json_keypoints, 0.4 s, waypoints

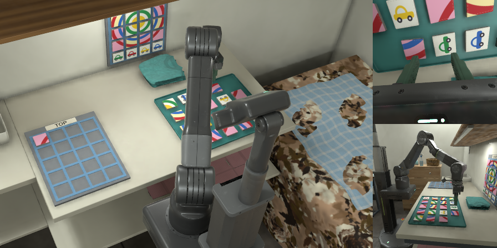R 588 -361 75, 0 0 -100, 6 100 0, 58. Base. Camera -678 526 1473, 57 -37 -74, -47 -88 7
{"arm": {"points": [588.5, -360.7, 195.0, 585.7, -399.2, 75.0, 590.3, -321.8, 75.1]}, "base": [0.0, 0.0, 0.000]}

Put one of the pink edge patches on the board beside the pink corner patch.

{"arm": {"points": [586.3, -410.6, 165.6, 583.7, -449.4, 45.6, 588.9, -372.0, 45.6]}, "base": [0.2, 0.6, 0.000]}
